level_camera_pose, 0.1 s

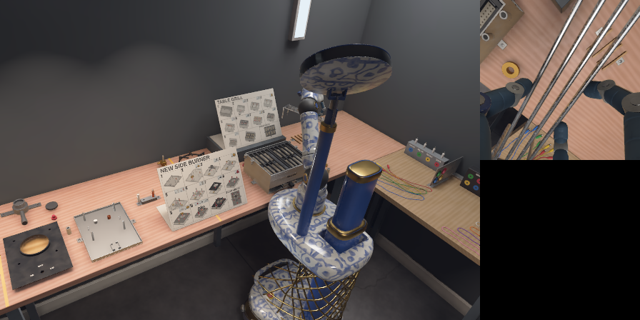R 492 943 1887, 0 100 0, 61 0 79, 63, tips 0 -43 147, 32 19 146, -32 20 146. Base. Camera 1202, 5 57 82, 100 -8 0
R623736722500600500561500579063t500500500i500500500m500500500 B500500500

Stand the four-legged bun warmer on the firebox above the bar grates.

R618733713500600499537501593048t500512498i496491498m504491498
